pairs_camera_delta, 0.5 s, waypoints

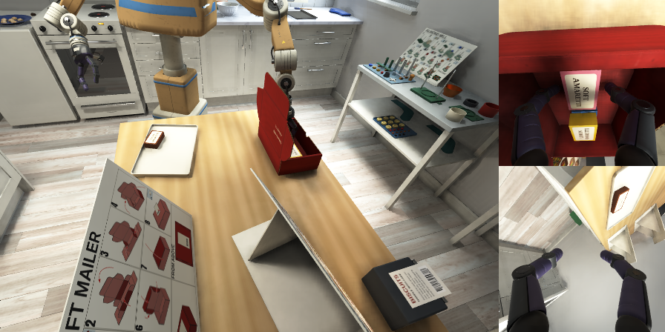R -625 -326 927, 27 96 0, 84 -24 -50, 60, tips 0 -39 146, 0 38 147. L 134 -107 984, 0 87 50, 96 -15 24, 71, tips 0 44 146, 0 -44 147. Base. Camera 1465, 6 -71 -70

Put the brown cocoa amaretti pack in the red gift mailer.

R: position x=+0 y=+0 z=+0 grip=-1 thumb thumb_x=+0 thumb_y=+0 thumb_z=+0 index index_x=+0 index_y=+0 index_z=+0 | L: position x=+1 y=-16 z=-15 grip=+3 thumb thumb_x=+0 thumb_y=+2 thumb_z=+0 index index_x=+0 index_y=-3 index_z=+0 | base forward=+0 left=+0 turn_left=+0.0
